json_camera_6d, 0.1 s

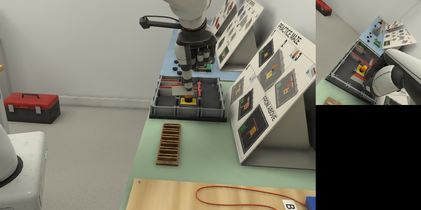R 90 -64 947, 8 90 43, 14 -43 89, 0, tips 22 57 176, 24 78 178, 9 62 90, -14 59 81, -31 59 73. Camera 442, 1 -91 -41
{"arm": {"position": [0.090, -0.064, 0.947], "rotation": [-0.988, 0.010, 0.155, 0.135, -0.434, 0.891], "gripper": 0.000, "thumb": [0.022, 0.057, 0.176], "index": [0.024, 0.078, 0.178], "middle": [0.009, 0.062, 0.090], "ring": [-0.014, 0.059, 0.081], "little": [-0.031, 0.059, 0.073]}}

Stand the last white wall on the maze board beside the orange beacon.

{"arm": {"position": [0.108, -0.079, 0.988], "rotation": [-0.981, 0.042, 0.190, 0.151, -0.457, 0.877], "gripper": 0.000, "thumb": [0.024, 0.075, 0.169], "index": [0.026, 0.062, 0.171], "middle": [0.009, 0.063, 0.089], "ring": [-0.015, 0.060, 0.080], "little": [-0.030, 0.059, 0.073]}}
